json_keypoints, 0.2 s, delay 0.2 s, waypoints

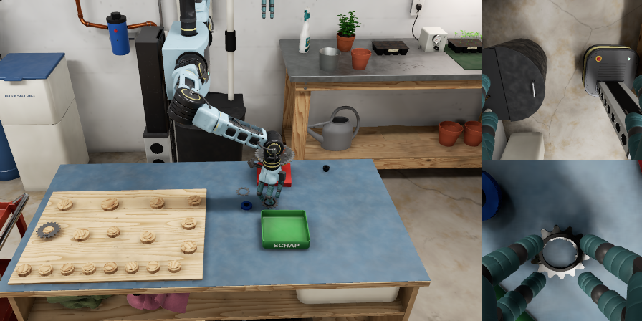R 362 -517 29, 0 0 -100, 52 85 0, 29, tips 19 -22 131, 19 23 131, -19 22 131, -19 -22 131. L 382 422 398, 0 0 -100, 0 -100 0, 112, tips 19 66 131, 19 -66 131, -19 -66 131, -19 66 131. Base. Camera 262 -1739 1031, 0 82 -57, 100 0 0
{"right": {"points": [362.5, -517.7, 148.7, 349.7, -537.9, 28.6, 375.2, -496.4, 28.8], "thumb": [19.0, -22.3, 130.8], "index": [18.6, 22.6, 131.2], "middle": [-18.6, 22.2, 131.2], "ring": [-18.6, -22.3, 131.4]}, "left": {"points": [382.4, 421.7, 517.9, 382.2, 355.7, 398.0, 382.1, 487.4, 397.8], "thumb": [18.6, 66.1, 131.1], "index": [18.6, -66.1, 131.0], "middle": [-18.6, -66.1, 131.0], "ring": [-18.6, 66.1, 131.0]}, "base": [0.0, 0.0, 0.000]}

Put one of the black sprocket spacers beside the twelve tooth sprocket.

{"right": {"points": [362.0, -518.6, 137.3, 352.5, -533.4, 17.3, 371.3, -502.7, 17.4], "thumb": [19.0, -16.3, 130.8], "index": [18.6, 15.0, 131.2], "middle": [-18.6, 14.6, 131.2], "ring": [-18.6, -13.2, 131.4]}, "left": {"points": [383.3, 421.4, 517.7, 383.2, 355.4, 397.8, 383.0, 487.1, 397.6]}, "base": [0.1, -0.1, 0.001]}
